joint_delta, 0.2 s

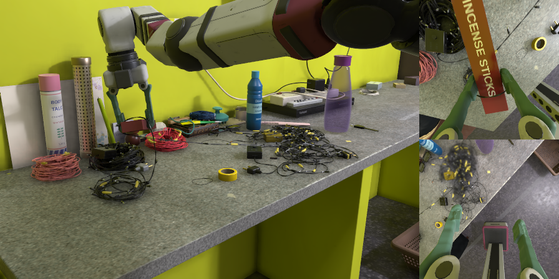R joints 89 12 33 -157 105 -145, 620 -50 300, 22 12 -97, -31 -93 -18, 100. L joints 50 56 40 48 -107 -19, 458 555 136, 2 -15 -99, 7 -99 15, 43. Torso joints 699. Camera -392 372 355, 96 3 -29, 3 -100 0

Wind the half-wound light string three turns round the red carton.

R500500500501500500500 L525463494386498509491
